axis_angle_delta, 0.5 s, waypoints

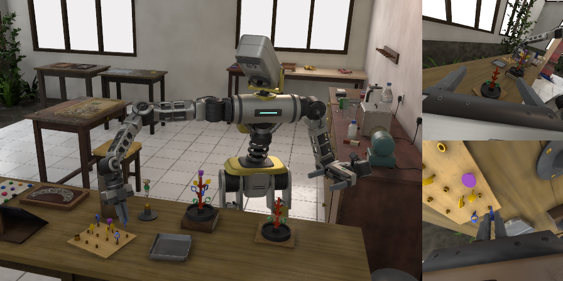R 330 -597 873, 29 23 -93, -61 79 0, 10. L 380 145 1016, 29 -95 -9, -96 -30 0, 110. Base. Camera 1675 -481 1649, -93 14 -33, 14 99 2

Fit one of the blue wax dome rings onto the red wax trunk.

right position: 1.0 12.8 15.1; rotation: -0.68 0.06 0.73 16.7; gripper: 0.7
left position: 0.0 0.0 0.0
base: 0.0 0.0 0.0
